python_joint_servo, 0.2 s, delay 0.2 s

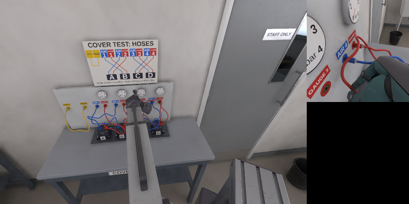R joints 53 93 101 148 64 -65, 408 -621 1056, 48 -41 -77, -80 -56 -20, 0, tips 21 40 122, 22 58 122, 7 36 87, -8 32 78, -17 33 70. Torso joints 699. Base. Head -64 35. Camera -9 90 1696, 35 -74 -58, -90 -43 0
arm.servo_j([0.930, 1.614, 0.101, 2.580, 1.113, -1.127])
arm.gripper.move(0.000)
arm.move_thumb(0.021, 0.040, 0.122)
arm.move_index(0.022, 0.058, 0.122)
arm.move_middle(0.007, 0.036, 0.087)
arm.move_ring(-0.008, 0.032, 0.078)
arm.move_little(-0.017, 0.033, 0.070)
torso.move(0.699)
base.move(0.000, 0.000, 0.000)
head.move(-1.123, 0.615)

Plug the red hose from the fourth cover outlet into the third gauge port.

arm.servo_j([0.929, 1.690, 0.093, 2.587, 1.193, -1.143])
arm.move_thumb(0.022, 0.045, 0.120)
arm.move_index(0.021, 0.050, 0.119)
arm.move_ring(-0.008, 0.032, 0.077)
arm.move_little(-0.017, 0.033, 0.072)
